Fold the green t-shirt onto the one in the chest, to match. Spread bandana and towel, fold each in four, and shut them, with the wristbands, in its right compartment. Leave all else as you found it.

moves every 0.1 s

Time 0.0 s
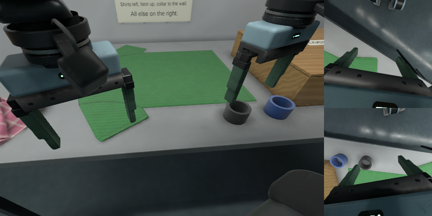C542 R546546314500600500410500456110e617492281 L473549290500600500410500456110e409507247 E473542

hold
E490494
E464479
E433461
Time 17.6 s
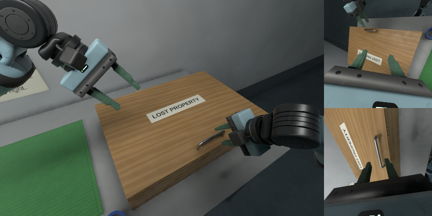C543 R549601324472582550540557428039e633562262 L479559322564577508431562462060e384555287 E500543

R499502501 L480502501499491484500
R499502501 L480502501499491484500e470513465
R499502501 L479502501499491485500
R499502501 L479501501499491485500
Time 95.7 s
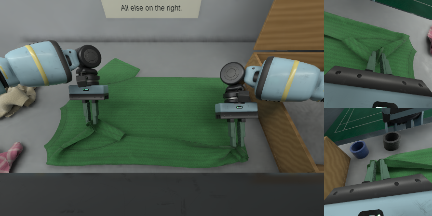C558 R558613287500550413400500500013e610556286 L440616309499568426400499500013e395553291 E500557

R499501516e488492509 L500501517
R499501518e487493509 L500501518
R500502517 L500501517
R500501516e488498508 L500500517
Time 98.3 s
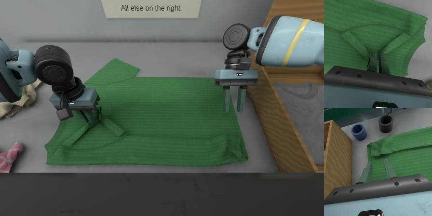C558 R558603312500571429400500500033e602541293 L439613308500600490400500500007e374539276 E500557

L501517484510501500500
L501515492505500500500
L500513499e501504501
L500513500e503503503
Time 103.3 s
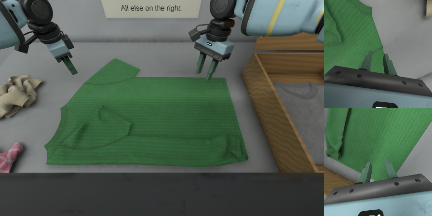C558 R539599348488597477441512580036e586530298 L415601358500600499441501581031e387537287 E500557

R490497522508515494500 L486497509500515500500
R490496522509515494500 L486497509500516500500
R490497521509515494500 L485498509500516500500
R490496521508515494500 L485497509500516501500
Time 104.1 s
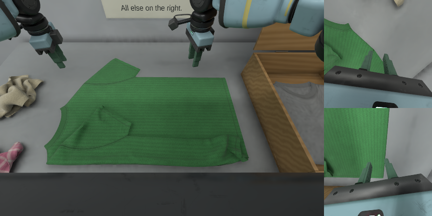C558 R531596364500600500479500598036e573527301 L405599365500600499479501598031e391538290 E500557

hold
hold
hold
B501500495
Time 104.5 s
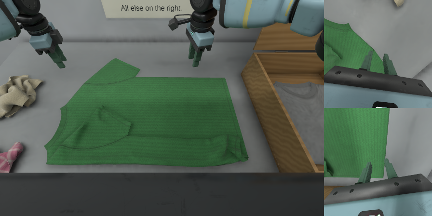C558 R531596364500600500478500598036e573527301 L405599365500600499479501598031e390538290 E500557

B505501481
B509502463
B512503450
B514503444
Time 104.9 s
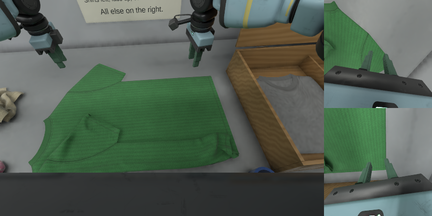C558 R531596364500600500478500598036e571527302 L405599365500600499479501598031e389538286 E500557

B513503447
B510503459
B506502477
hold
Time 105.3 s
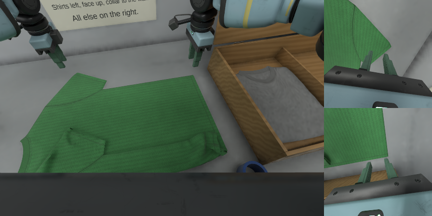C558 R531596364500600500478500598036e573527301 L405599365500600499479501598031e390538289 E500557

hold
hold
hold
hold
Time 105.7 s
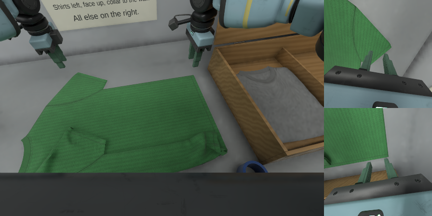C558 R531596364500600500478500598036e573527301 L405599365500600499479501598031e390538290 E500557

hold
hold
R500501500 L500501500
R499508500e508529503 L501508500e499525500
R498516500e512559505 L501517500499500500500e498550501
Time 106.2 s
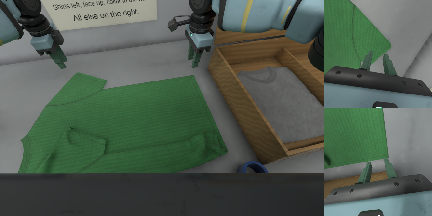C557 R531598363500600500478500598036e574531301 L405600365500600499479501598031e390540290 E500557

R501520501e510570504 L498522499e500559501
R502513502501500500500e503564502 L498515500e502551501
R502502502e495551499 L499504500501500500500e506536501
R501498501501501500500e491533498 L500500500e506520501
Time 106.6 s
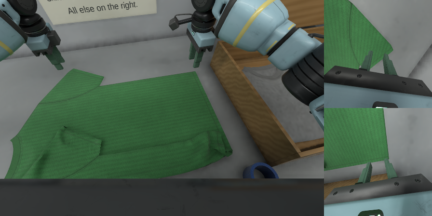C558 R531595361500600499478500598036e576550299 L404598362500600499479501598031e391555287 E500557

R500498501 Le504506500
L500501500
hold
hold
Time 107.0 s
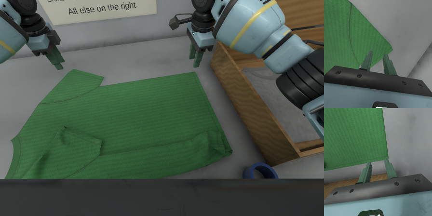C558 R531595361500600500479500598036e574554299 L404598362500600499479501598031e392556287 E500557

R501517508 L500515506
R503534516 L499529513501500501500
R503542519 L499536516
R503539518 L498532515
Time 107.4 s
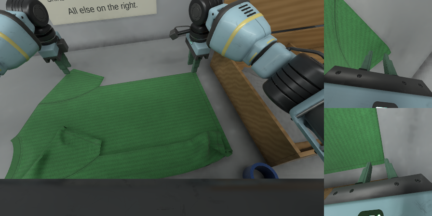C558 R533609367500600500479500598036e569557299 L404610367500600500479500598031e398558290 E500557

R502529510 L499524509
R501518503 L499515503
R500509500 L500508500
R500506500 L500505500
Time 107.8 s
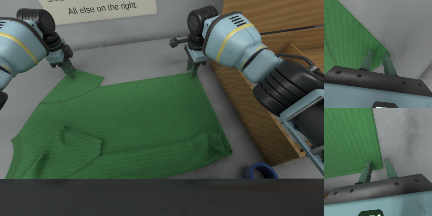C558 R533616369500600500478500598036e565559299 L404616369500600500479500598031e402560292 E500557

R500504501 L500504501
R500504500 L500504500
R500502500
hold
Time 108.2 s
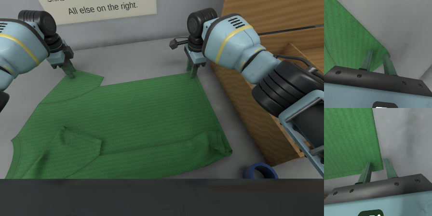C558 R533618369500600500478500598036e564560299 L404617369500600500479500598031e402560292 E500557

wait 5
R500499500
hold
R500500500
hold
L500501500
R500502500 L500502500
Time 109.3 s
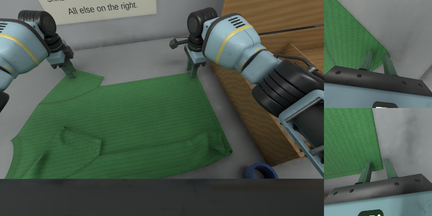C558 R533618369500600500478500598036e564560299 L404617369500600500479500598031e402560292 E500557

R500503500 L499503500
L499503500
R499501500499500500491 L499503500500500499492
R500501499 L500503499
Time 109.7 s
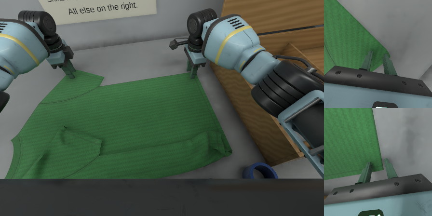C557 R533618369500600499479501598031e563560299 L404617369500600500479500598024e402560292 E500557

R500500497500499500489 L500503497500500500492
R501500496 L500503496
R501500497500500500490 L501503496500500500494
R501501497500501500490 L501503496
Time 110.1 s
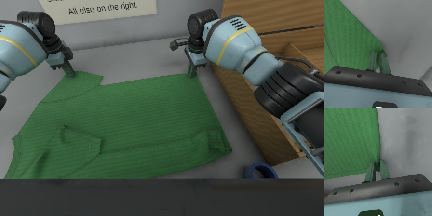C558 R533618367500600500478500597013e566561298 L404617368500600501479499598011e400562290 E500557

R501501496500500500497 L500503496499500500496
R501501496 L501503496
R501501496 L501503496499500500495
R501501497
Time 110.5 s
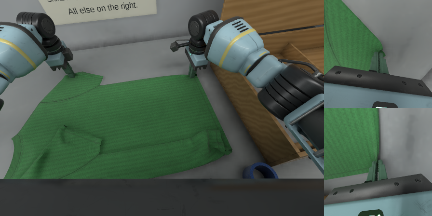C558 R534618366500600500478500598005e569562298 L404617367500600500478500598002e399563289 E500557

R501501498 L500503497
hold
hold
hold
hold
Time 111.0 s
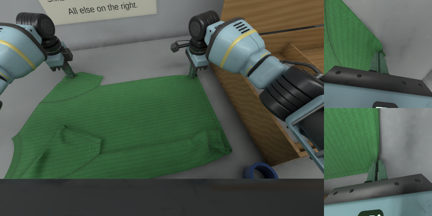C558 R534618365500600500478500598005e570563297 L404617366501600500479500598002e398563289 E500557

R500495499500501500500 L500490498500500501500
R500490499501501500500 L501477496
R501487498 L502469494501500501500
R501487497502500501500 L502469492502500501500
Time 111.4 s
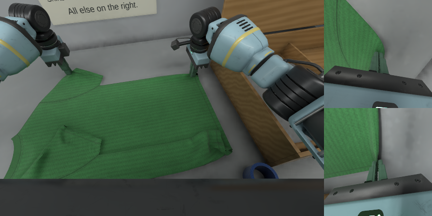C558 R534615364500600501479499598005e572562297 L405609364499600501479499598002e395561287 E500557

R501488496503500501500 L502471489502500501500
R501490495503500501500e515498498 L503472486503500500500
R501490495503500501500 L505474484503500500500
R502490494504500501500 L504476483503500501500e482495488
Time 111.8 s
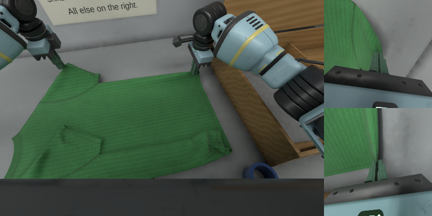C558 R534611363499600505479495598005e578562296 L406598360498600505478495597002e387560283 E500557

R501495496 L503486489502500501500
hold
hold
R500500500
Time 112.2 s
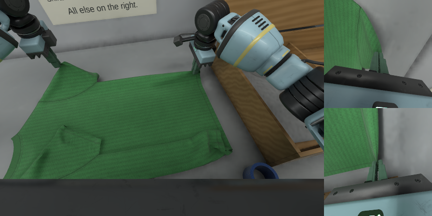C558 R535608361498600508479492597005e581562296 L407593356497600507478492597002e384558281 E500557

hold
hold
R501496496503500500500 L502488490503500500500
R502492493505500501500 L504478480506500500500
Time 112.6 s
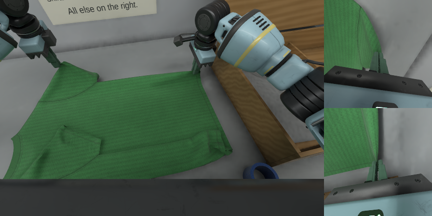C558 R535607361498600509479491597005e582562295 L407591354497600509478490597002e383558279 E500557

R503490490506500502500 L506476474506500501500e477491480
R503492490506500501500 L507480472506500501500e477489479
R503494490506500501500 L507484471506500501500e479493478
R502494490507500502500 L507487470506500501500
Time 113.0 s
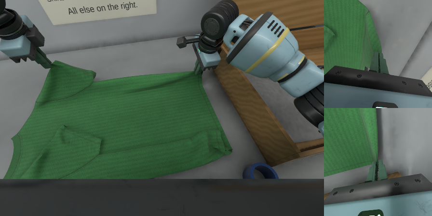C558 R536604357497598518479482596005e590564292 L409582344496598519479481596002e373555270 E500557

R503495489507500502500 L507488468507500501500
R503496489507500502500 L507490467507500501500
R503495489508500502500 L508492467507500502500
R503497489507500502500 L508495469506500502500
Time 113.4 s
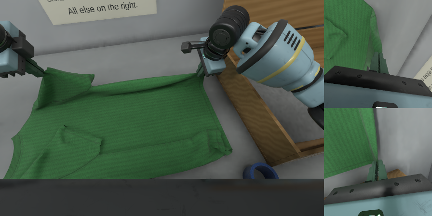C558 R537602352494595530480469593005e598567288 L413577328493595531479469593001e365554260 E500557

R501498493504500501500 L504497481504501501500
L501500494
hold
hold
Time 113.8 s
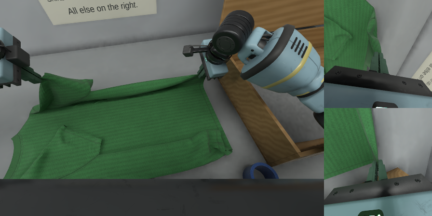C558 R537601350493594534480466592005e600567286 L414576323493594534480465592001e363553257 E500557

hold
hold
hold
hold
